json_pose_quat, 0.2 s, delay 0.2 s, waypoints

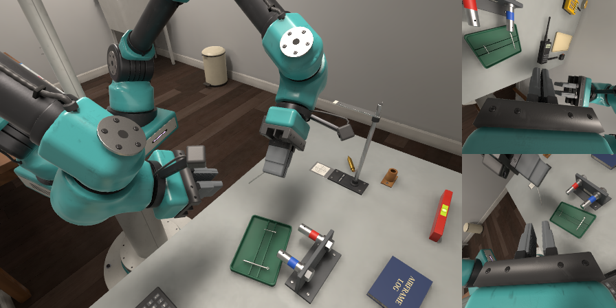R 585 -193 222, 40 75 -53, 70 -62 -35, 14. L 675 -106 214, 0 -75 -66, -18 -65 74, 2. Camera 788 -456 563, -38 66 -65, 89 45 -7
{"right": {"position": [0.585, -0.193, 0.222], "rotation": [0.331, -0.828, -0.279, -0.355], "gripper": 0.014}, "left": {"position": [0.675, -0.106, 0.214], "rotation": [0.409, 0.908, -0.085, 0.036], "gripper": 0.002}}

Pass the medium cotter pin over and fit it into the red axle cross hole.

{"right": {"position": [0.588, -0.209, 0.218], "rotation": [0.202, -0.863, -0.302, -0.350]}, "left": {"position": [0.704, -0.102, 0.197], "rotation": [0.324, 0.912, -0.208, 0.142], "gripper": 0.000}}
